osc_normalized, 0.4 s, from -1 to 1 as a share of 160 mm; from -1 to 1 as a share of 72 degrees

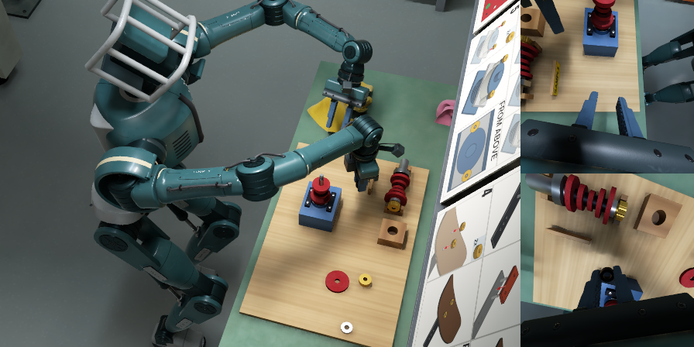R 580 -29 980, 0 -1 -100, 37 -93 1, 21. L 502 138 1003, -17 -52 -84, -95 32 0, 31. Base. Camera 558 -1147 2521, -13 58 -80, 99 16 -4

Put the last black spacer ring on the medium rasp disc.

[-0.224, -0.084, 0.440, 0.000, 0.000, 0.000, 0.80, 0.000, 0.000, 0.000, 0.000, 0.000, 0.000, 0.44, 0.000, 0.000, 0.000]
